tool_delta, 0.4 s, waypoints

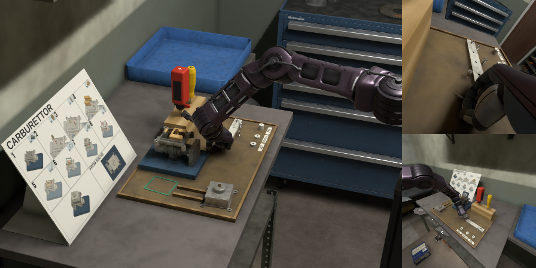R 52 1095 1682, -19 96 20, 72 0 69, 0, tips 15 33 91, 16 44 92, 5 37 62, -8 34 55, -18 33 50. Base. Camera 2002, 1 53 85, 100 -1 0

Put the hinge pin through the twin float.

R500499501500500500500t500504498i501496497m500500496r500500497l501500498 B500500500
